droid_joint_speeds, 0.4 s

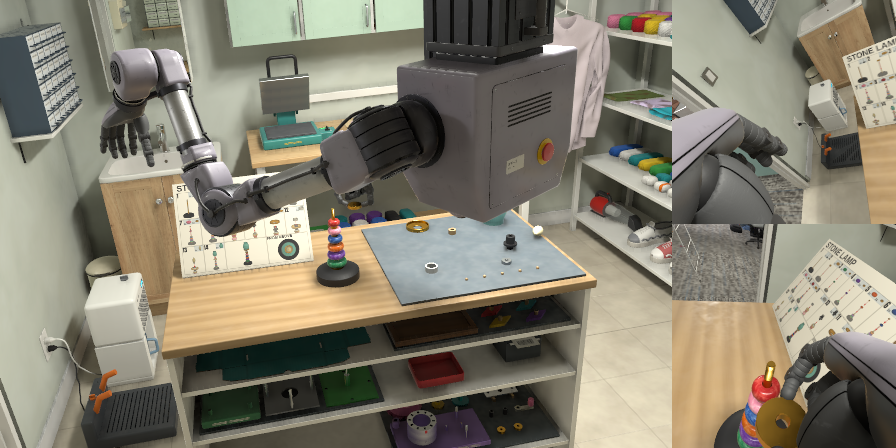R joints 29 2 86 34 -90 -12, 587 -167 224, -21 32 -92, 89 45 -4, 23, tips 15 20 108, 23 72 109, 5 44 64, -12 42 57, -27 39 53. L joints 57 26 95 27 -114 2, 593 425 535, 0 0 -100, -100 0 0, 96, tips 15 12 123, 26 -105 124, 5 -106 125, -16 -106 122, -40 -102 103. Torso joints 801. Base. Camera -663 881 901, 72 -56 -41, -64 -77 -8

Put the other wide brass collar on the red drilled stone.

[0.34, -0.23, -0.47, -0.15, 0.06, -0.18, 0.92, 0.000, 0.000, 0.000, 0.000, 0.000, 0.000, 0.000, 0.000, 0.000, 0.000, 0.000, 0.000, 0.000, 0.000, 0.000, 0.00, 0.00, 0.00, 0.00, 0.00, 0.00, 0.00, 0.000, 0.000, 0.000, 0.000, 0.000, 0.000, 0.000, 0.000, 0.000, 0.000, 0.000, 0.000, 0.000, 0.000, 0.000, 0.000, 0.000, 0.000, 0.000]
